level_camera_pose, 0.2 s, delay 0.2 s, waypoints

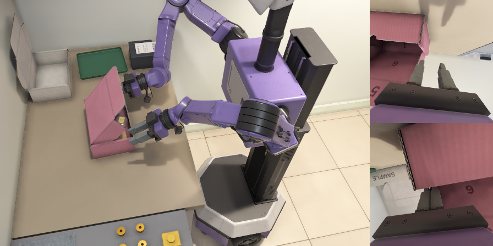R -263 946 942, -94 21 -25, 25 -2 -97, 6. L -141 917 706, -85 50 -14, 14 -4 -99, 36. Base. Camera 1047, 3 77 64, 100 -4 0
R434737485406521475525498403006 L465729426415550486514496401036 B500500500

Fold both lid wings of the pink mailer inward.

R434737486405522476524497403000 L460714422436576505480490402067 B500500501
